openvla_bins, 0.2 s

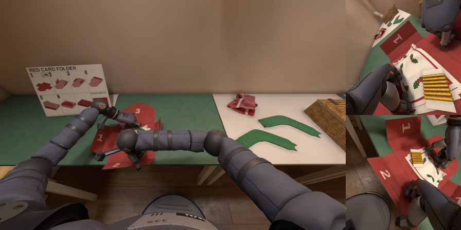R -167 234 551, 21 89 40, -41 -29 86, 23, tips 16 19 107, 17 72 105, 7 43 70, -10 40 63, -21 39 57. L -244 88 699, 1 66 75, -99 12 -9, 21, tips 17 -21 106, 17 -72 108, 6 -43 74, -10 -40 66, -21 -39 59. Base. Camera 581, 0 -66 -75

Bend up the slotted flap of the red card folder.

128 122 127 106 137 120 56 128 128 128 128 129 129 128 128 127 128 128 127 128 128 128 128 128 128 128 128 128 64 128 128 128 128 128 128 128 128 128 128 128 128 128 128 128 128 128 128
